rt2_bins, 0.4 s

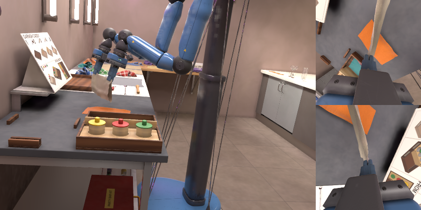R 527 -118 1030, 29 11 -95, 89 34 31, 2. L 458 59 1031, 29 11 -95, -88 -35 -31, 2. Base. Camera 552 1440 1286, -24 -94 -26, -97 22 10

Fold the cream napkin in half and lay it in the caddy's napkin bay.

0 128 128 128 128 128 128 246 128 128 128 128 128 128 247 128 139 174
